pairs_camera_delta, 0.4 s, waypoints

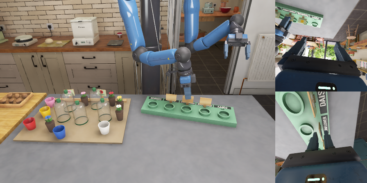R 266 21 975, 23 88 42, 30 -48 83, 23. L 526 -189 984, -15 95 -29, 97 9 -23, 94. Base. Camera 1487, -4 -87 -50

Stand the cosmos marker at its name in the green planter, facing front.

R: position x=-22 y=-43 z=-24 rotation rx=-1.1 ry=+5.1 rz=+1.6 | L: position x=+0 y=+0 z=+1 | base forward=+0 left=+0 turn_left=+0.0
